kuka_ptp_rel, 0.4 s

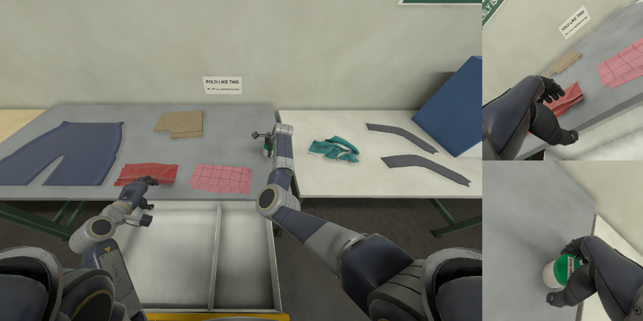R joints -24 57 51 44 -33 -53 -12, 706 -141 880, -1 0 -100, 100 1 -1, 75, tips 15 2 124, 21 92 125, 4 92 125, -12 93 121, -28 93 108. L joints 0 -14 39 120 -135 59 141, 407 341 935, 38 -1 -92, -92 -1 -38, 69, tips 15 -5 124, 21 -89 125, 4 -89 125, -13 -90 121, -27 -92 108. Torso joints 636. Base. Head 0 50. Camera 110 1 1493, 64 0 -77, 0 -100 0

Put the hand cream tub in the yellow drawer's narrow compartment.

R: PTP_REL {A1 0.24, A2 -0.18, A3 -0.04, A4 -0.64, A5 0.03, A6 0.65, A7 0.14}
R: GRIP(69.8)
R: SET_thumb({thumb_x 0.1, thumb_y 4.8, thumb_z -0.2})
R: SET_index({index_x 0.0, index_y -4.4, index_z 0.0})
R: SET_middle({middle_x 0.0, middle_y -4.7, middle_z 0.0})
R: SET_ring({ring_x 0.1, ring_y -5.1, ring_z 0.0})
R: SET_little({little_x 0.2, little_y -6.4, little_z 1.4})
L: GRIP(69.6)
